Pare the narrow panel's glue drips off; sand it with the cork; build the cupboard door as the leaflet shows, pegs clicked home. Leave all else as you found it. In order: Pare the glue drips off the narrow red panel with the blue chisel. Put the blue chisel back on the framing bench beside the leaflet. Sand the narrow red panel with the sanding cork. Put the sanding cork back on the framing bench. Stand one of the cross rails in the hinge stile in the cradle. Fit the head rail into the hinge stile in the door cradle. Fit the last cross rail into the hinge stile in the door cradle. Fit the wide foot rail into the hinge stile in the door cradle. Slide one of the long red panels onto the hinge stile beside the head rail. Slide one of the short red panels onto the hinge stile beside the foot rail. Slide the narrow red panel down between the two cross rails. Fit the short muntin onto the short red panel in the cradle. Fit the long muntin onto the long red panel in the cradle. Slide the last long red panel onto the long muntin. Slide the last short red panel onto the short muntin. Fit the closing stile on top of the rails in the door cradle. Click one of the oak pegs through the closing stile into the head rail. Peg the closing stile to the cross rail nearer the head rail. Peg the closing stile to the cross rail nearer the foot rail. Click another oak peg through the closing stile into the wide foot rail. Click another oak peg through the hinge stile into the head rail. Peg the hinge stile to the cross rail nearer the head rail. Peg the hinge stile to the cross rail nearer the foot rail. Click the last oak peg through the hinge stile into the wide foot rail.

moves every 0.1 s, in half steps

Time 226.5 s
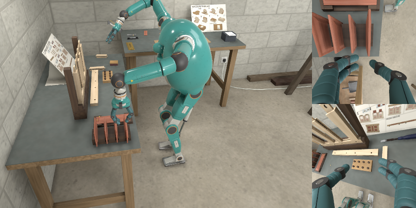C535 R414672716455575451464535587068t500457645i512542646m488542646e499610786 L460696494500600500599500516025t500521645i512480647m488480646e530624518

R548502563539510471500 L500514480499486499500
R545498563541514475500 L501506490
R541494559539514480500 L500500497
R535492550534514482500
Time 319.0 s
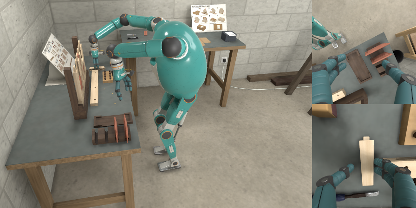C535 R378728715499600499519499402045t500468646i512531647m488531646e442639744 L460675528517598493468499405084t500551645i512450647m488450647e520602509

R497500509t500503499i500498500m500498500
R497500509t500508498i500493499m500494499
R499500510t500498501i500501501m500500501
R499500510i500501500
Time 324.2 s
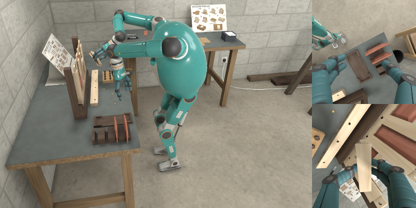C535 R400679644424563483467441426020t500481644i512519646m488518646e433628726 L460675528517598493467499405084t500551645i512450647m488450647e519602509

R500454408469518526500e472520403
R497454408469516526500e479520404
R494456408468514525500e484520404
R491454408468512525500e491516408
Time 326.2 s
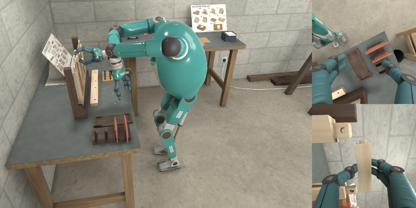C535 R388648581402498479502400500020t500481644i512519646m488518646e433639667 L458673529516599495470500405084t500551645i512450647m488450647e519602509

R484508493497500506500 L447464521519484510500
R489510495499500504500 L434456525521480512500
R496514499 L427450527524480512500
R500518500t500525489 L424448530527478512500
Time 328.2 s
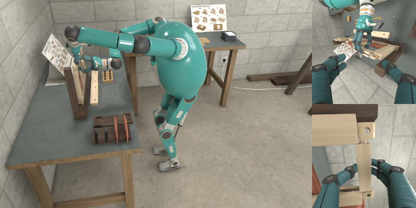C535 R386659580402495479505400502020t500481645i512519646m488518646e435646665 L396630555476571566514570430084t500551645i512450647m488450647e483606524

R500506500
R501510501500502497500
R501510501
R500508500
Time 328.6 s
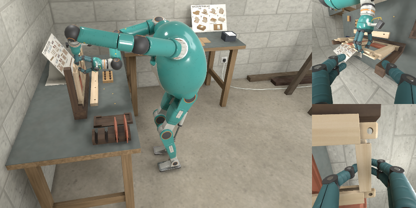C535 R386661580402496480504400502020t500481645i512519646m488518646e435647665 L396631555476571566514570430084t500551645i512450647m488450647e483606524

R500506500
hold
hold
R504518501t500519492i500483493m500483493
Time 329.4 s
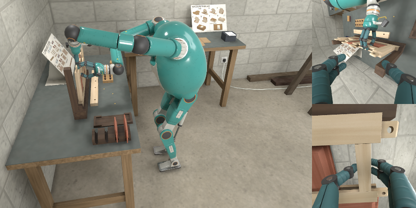C535 R389672581402496480503400502025t500478645i512521646m488520647e437653664 L396631555476571566514570430084t500551645i512450647m488450647e483606524

R513550501i500503500m500503500e511528494
R510544501t500498500e508526497
R503532500t500499499i500502500e506518497
R500526500i500501500e506514497
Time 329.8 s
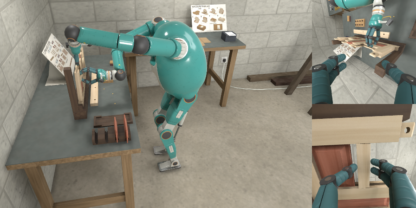C535 R391681581402496480503400502031t500476645i512524646m488523647e439658663 L396631555476571566514570430084t500551645i512450647m488450647e483606524

R500524500
R500520500t500501500m500501500
R500520500t500500501
R500512500
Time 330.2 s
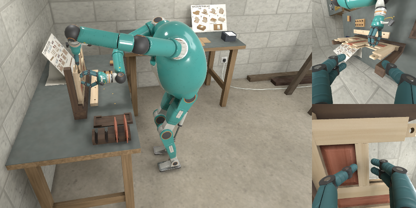C535 R391686581402496480503400502031t500476645i512524646m488524647e440661663 L396631555476571566514570430084t500551645i512450647m488450646e483606524

Rm500501500
Rt500499500
hold
R503500500t500495500i500504500m500504500 L501502499499498499500t500495500i500504500m500504500
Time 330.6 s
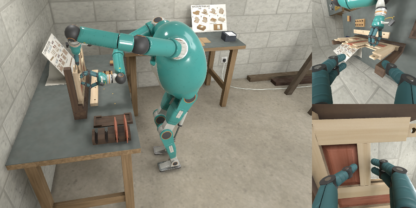C535 R391686581402496480503400502032t500476645i512524646m488525647e440662663 L396631555476571566514570430084t500551645i512450647m488450647e483606524

R518502504t500493501i500505500 L507508496499494496500t500487500i500512500m500512500
R538502512500500497500t500495501 L517516491498490490500m500512500e517510483
R547502535503500489500t500498500m500502500 L531530483495484482500i500512500m500512500
R545502557504500476500e474488553 L541542475494480477500t500494500i500512500m500512500
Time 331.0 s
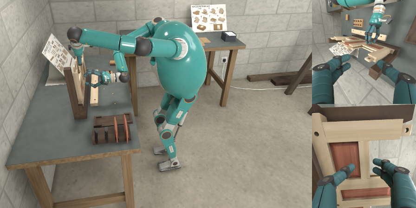C535 R398687585402500480499400501042t500470646i512529647m488528647e439662666 L400635553477575563526567430060t500539645i512461647m488462647e487607520

R530502582508500463500e464480577 L552552469491474472500t500489500i500512500m500512500
R517500597511502452500e462478597 L560562466488468469500t500489500i500512500m500512500
R510502604512502447500e468478605 L564568465488464469500t500488500i500511500m500511500
R509498606512502447500e478476609 L566566464487462471500t500495500i500506500m500505500
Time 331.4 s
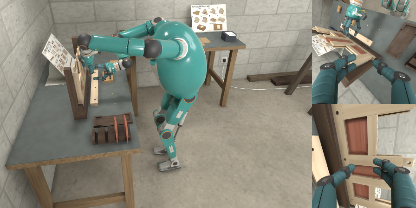C535 R403687604408533480467406494042t500470645i512529647m488529647e431657686 L412648545481583551555553435035t500527646i512475647m488476647e499607514

R510498607510502446500e488474611 L567566462485462469500t500495500i500504500m500504500
R509500606510500446500e495474609 L566568464485462472500t500497499i500502499
R509502606512500445500e502472607 L566570464484460473500t500493498i500506498m500506498
R509502606512502445500e509470603 L566568464484460473500t500498500i500502500m500502500
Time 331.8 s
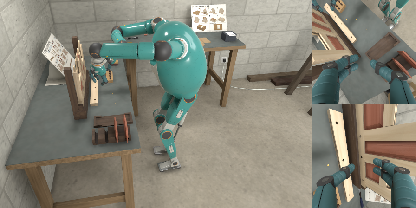C535 R406688628428568484433427487042t500470645i512529647m488529647e430652710 L427664537486592536582532452024t500522645i512480646m488480646e510607509

R509498606510502446500e517466597 L566564464484460476500t500496499i500504499m500503499
R509502603510500446500 L564568465483458480500t500502501i500498501m500498501
R509498600510500449500 L564568462481458482500
R510500599509500456500 L566568464481458482500t500502501
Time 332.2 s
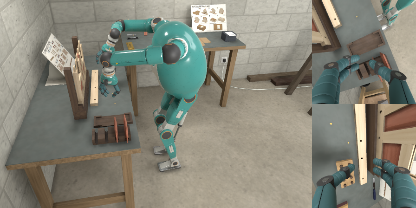C535 R408688648455589489413454482042t500470645i512529647m488529647e435645731 L440677529491597523595515474022t500520645i512482646m488481646e520609506

R510502602507500470500 L564568465481456485500
R512502606503502483500 L562566465480458486500m500499500
R513502607501502493500 L555556469483464489500
R513502607 L546548475486468492500
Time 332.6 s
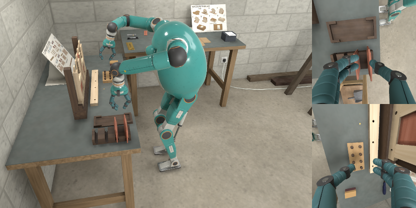C535 R411689674473596493406472481042t500470645i512529647m488529647e447640750 L455694520498600505600502508025t500522645i512480647m488480647e527612505

R514504606501500499500 L534534482489476495500
R514504606 L522522488493486496500
R516502607 L511512494496494499500
R514502606499500499500
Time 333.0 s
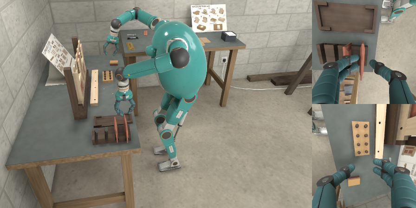C535 R414689697473596493406472481042t500470645i512529647m488529647e466629767 L461699517500600499598500520025t500522645i512480647m488480647e529613504

R513502602
R511502592
R510502573
R506500551
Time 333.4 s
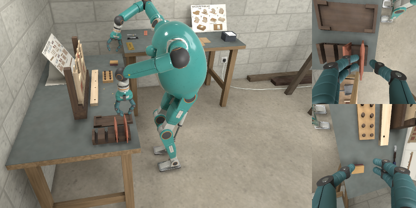C535 R417690717473596493406472481042t500470645i512529647m488529647e484613772 L461699517500600499598500520025t500522645i512480647m488480647e529613504

R503500525
hold
R500500500
hold
hold
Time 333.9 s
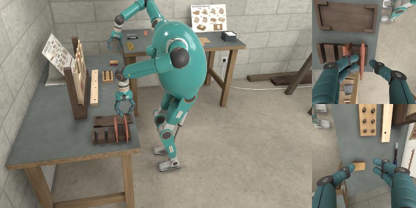C535 R417690721473596493406472481042t500470645i512529647m488529647e487610772 L461699517500600499598500520025t500522645i512480647m488480647e529613504

hold
L497512494
L494526489499502501500
L496536490
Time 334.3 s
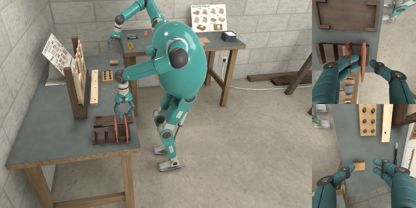C535 R417690720473596493406472481042t500470645i512529647m488529647e487610772 L460703515500600498598501519025t500522645i512480647m488480647e528613504

L500538497
L501540501
L500538500501500501500
L500536500
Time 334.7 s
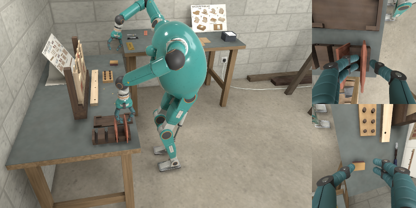C535 R417690720473596493406472481042t500470645i512529647m488529647e487610772 L460712515499600499598501519025t500522645i512480647m488480647e524615504

L500530500e480500503
L500518500e487498502
hold
hold
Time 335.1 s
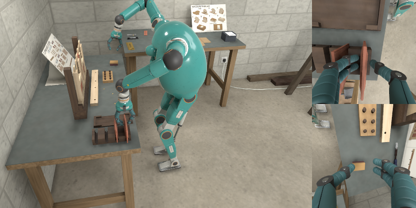C535 R417690720473596493406472481042t500470645i512529647m488529647e487610772 L460715515499600499598501519025t500522645i512480647m488480647e522615504

hold
R501500504501500501500 Lt500496500i500504500m500504500
R503500508503502503500 Lt500495500i500505500m500505500
R503500508 Lt500495500i500505500m500505500
Lt500495500i500505500m500505500
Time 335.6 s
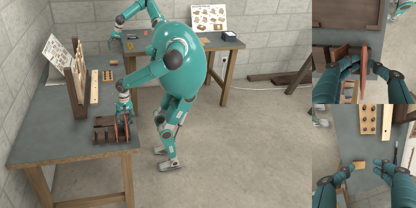C535 R418690722472596494406472481042t500470645i512529647m488529647e488609772 L460715515499600499598501519016t500517645i512484647m488484647e522615504

R500500500 Lt500495500i500505500m500505500
Lt500501500i500501500m500505500
Lt500494497i500505498m500504498
L501498499t500483492i500513494m500512494
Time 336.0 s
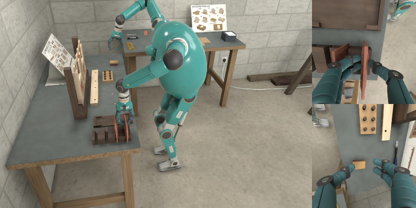C535 R418690722472596494406472481042t500470645i512529647m488529647e488609772 L460715515499600499598501519012t500516645i512486647m488487647e522615504

L501482499t500473486i500519491m500518491
L500462500501498499500t500473485i500521490m500520490
L499444501
L500428500m500521490
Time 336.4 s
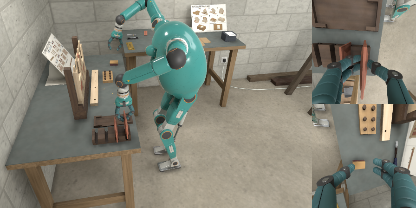C535 R418690722472596494406472481042t500470645i512529647m488529647e488609771 L460705515499600500598501520010t500514644i512487646m488487646e526614504

L497412500
L494402503
L486400514
L476402527
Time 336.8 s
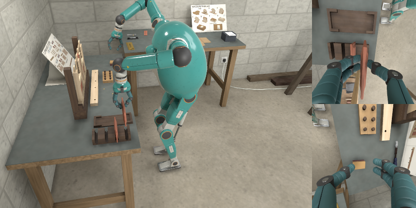C535 R418690722472596494406472481042t500470645i512529647m488529647e488609772 L458684518499600500598501520010t500514644i512487646m488487646e531611505

L465408536
L460414542
L457416547e449470515
L456418549499500499500e445464519
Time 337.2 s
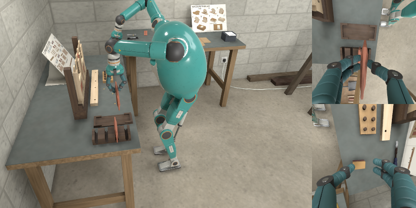C535 R418690722472596495406472481042t500470645i512529647m488529647e488609771 L450667526500600500598500520010t500514644i512487646m488487646e523607507

L454418550e442466522
L456422552e445466525
L453422555
L451424553
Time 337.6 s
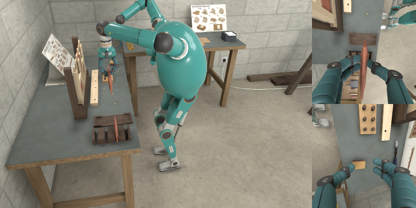C535 R418690722472596495406472481042t500470645i512529647m488529647e488609771 L439646539500600500598500520010t500514644i512487646m488487646e510599512

L450428555500502500500
L447430557
L447436557
L451442556500500500500e446464556
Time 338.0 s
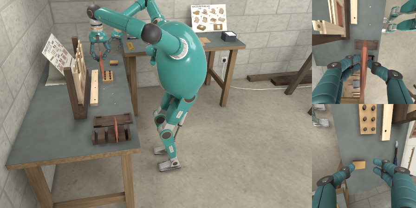C535 R418690722472596495406472481042t500470645i512529647m488529647e488609772 L428631552500600500598500519010t500514644i512487646m488487646e496592522

L463456544e458474546
L475470529e474486530
L487486513
hold
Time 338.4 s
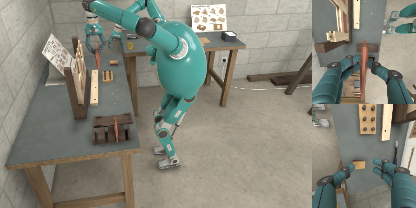C535 R418690722472596494406472481042t500470645i512529647m488529647e488609771 L423626557500600500598500519010t500514644i512487646m488487646e490588530

hold
hold
hold
B502497500
B506491500
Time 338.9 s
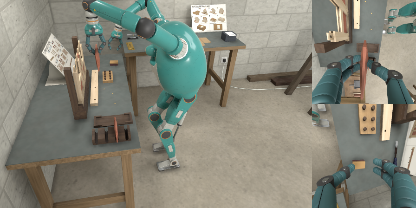C535 R417690722472596495406471481042t500470645i512529647m488529647e487609772 L423626558500600500598500519010t500514644i512487646m488487646e490588530

B511484501
B515478501
B518473501
B520470501
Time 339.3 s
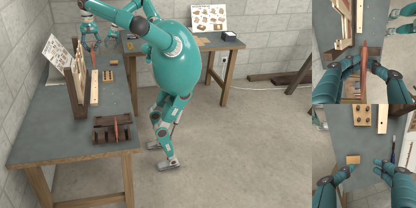C535 R408690731472596494406472481042t500470645i512529647m488529647e479609779 L414626566500600500598500520010t500514644i512487646m488487646e482588538

L500498500 B522467502
B523466502
B522467502
B521468501
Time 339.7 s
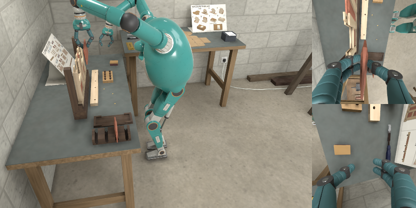C535 R395690743472596494406472480042t500470645i512529647m488529647e466609792 L401626579500600500598500520010t500514644i512487646m488487646e470588550

B520470501
B517475501
Lt500475487 B514480501
B510485501
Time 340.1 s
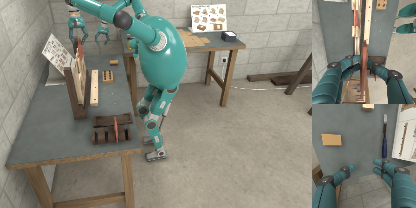C535 R385690752472596494406472480042t500470645i512529647m488529647e456609801 L392626587500600500598500520010t500514644i512487646m488487646e460588560

B506491501
hold
hold
hold
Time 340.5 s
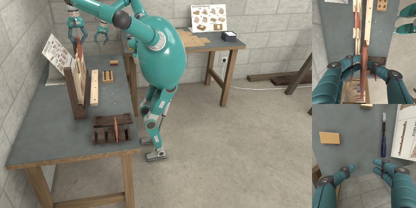C535 R384690753472596494406472480042t500470645i512529647m488529647e453609803 L392626588500600500598500521010t500514644i512487646m488487646e459588561

hold
hold
hold
hold
hold
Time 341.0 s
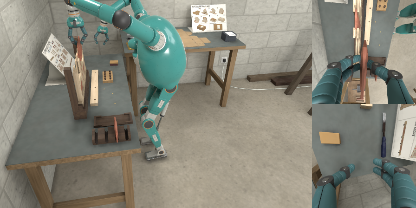C535 R384690752472596494406472480042t500470645i512529647m488529647e453609803 L392626588500600500598500521010t500514644i512487646m488487646e459588561

L501506501
L501514504
L500516503
L500514503
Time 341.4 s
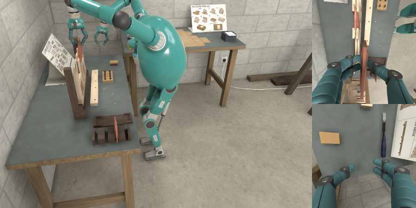C535 R384690753472596494406472480042t500470645i512529647m488529647e453609803 L392629589500600500598500520010t500514644i512487646m488487646e459589561

L501508501
hold
hold
hold
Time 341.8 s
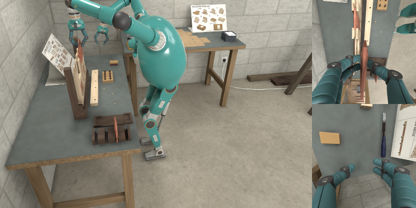C535 R384690752472596494406472480042t500470645i512529647m488529647e453609803 L392630589500600500598500521010t500514644i512487646m488487646e459589560

L482498499499502501500
L463498501497502503500
L455500501
L456502499497500503500
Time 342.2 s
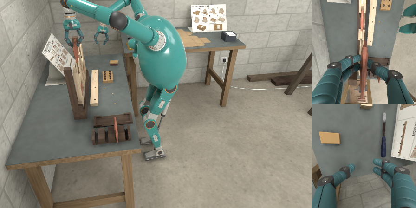C535 R384690753472596494406472480042t500470645i512529647m488529647e453609803 L384630589499600499598501520010t500514644i512487646m488487646e454590564

L473508499
L492516500
L500522500
L501526501
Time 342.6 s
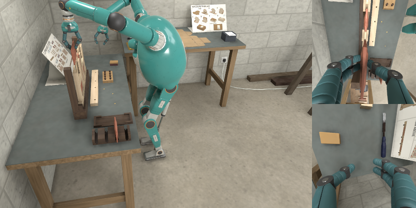C535 R384690752472596494406472480042t500470645i512529647m488529647e453609803 L382634589498600498598503520010t500514644i512487646m488487646e452591565

L500530500e506506491
L500536500e506506491
L501532501i500522490m500522489
L500526500
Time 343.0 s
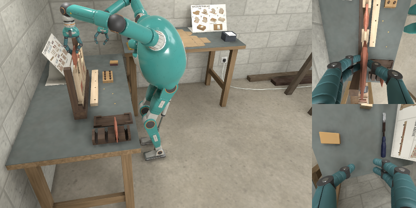C535 R384690752472596494406472480042t500470645i512529647m488529647e453609803 L382641589498600498598503520010t500514644i512487646m488487646e452593563

L500526500
L500526500
L500516500
hold
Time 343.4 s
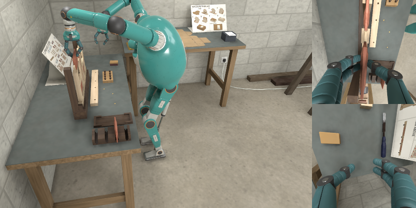C535 R384690752472596494406472480042t500470645i512529647m488529647e453609803 L382645589498600498598503520010t500514644i512487646m488487646e452595562

hold
L500518500
L500538500
L500554500
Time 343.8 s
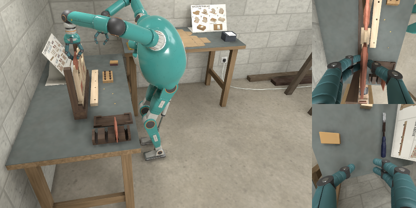C535 R384690752472596494406472480042t500470645i512529647m488529647e453609803 L381651589498600498598503520010t500514644i512487646m488487646e452596561

L500560500e498518490
L500550500e500510494
L500538500
L500526500
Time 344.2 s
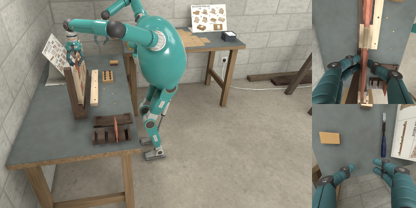C535 R384690752472596494406472480042t500470645i512529647m488529647e453609803 L381662588498600498598503520010t500514644i512487646m488487646e451600559

L500520500
L501510501
L501504501
hold
hold
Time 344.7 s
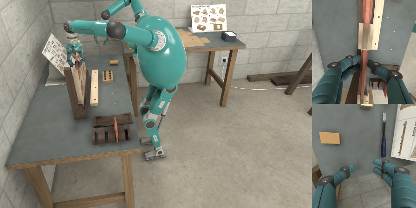C535 R384690753472596494406472480042t500470645i512529647m488529647e453609803 L381663589497600498598503520010t500514644i512487646m488487646e451600559

Lt500487495i500511496m500512496
Lt500501500i500501500m500501500
Lt500501500i500499500m500499500
Lt500502500i500497500m500497500
Lt500503500i500496500m500496500
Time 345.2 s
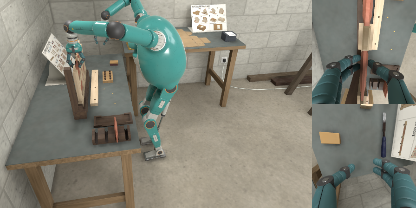C535 R384690753472596494406472480042t500470645i512529647m488529647e453609803 L381664589498600498598503520015t500517645i512484647m488484647e451601559

Lt500506500i500493500m500493500
L500500500
hold
Lt500502500
hold
